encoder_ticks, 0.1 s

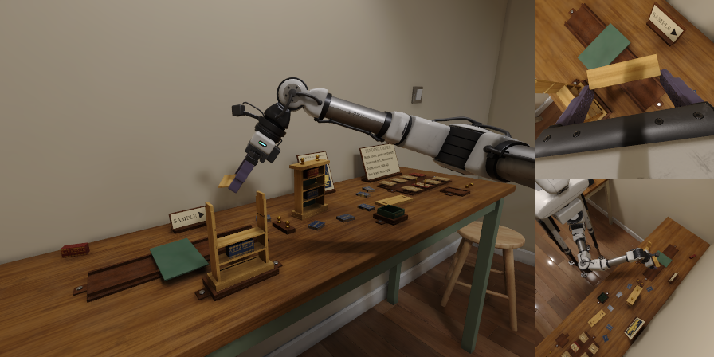R joints 36 92 -71 87 -85 74 -7, 860 169 990, 31 49 -81, 85 -53 0, 101. Torso joints 551. Base. Camera 324 429 1142, 82 -52 -25, -55 -84 -4
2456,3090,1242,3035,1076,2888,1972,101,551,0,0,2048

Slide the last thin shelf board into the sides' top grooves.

2478,3137,1242,3119,1039,2883,2169,91,551,0,0,2048
